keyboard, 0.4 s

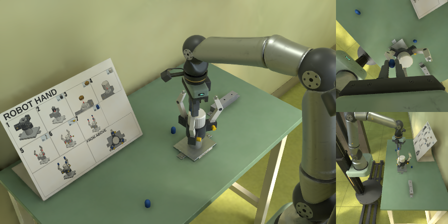R 83 852 996, 1 100 1, -27 -1 96, 16. Base. Camera 1073, 0 65 76, 100 0 0

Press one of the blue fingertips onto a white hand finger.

> d4 f2 w1 k2 q1 j1 x16
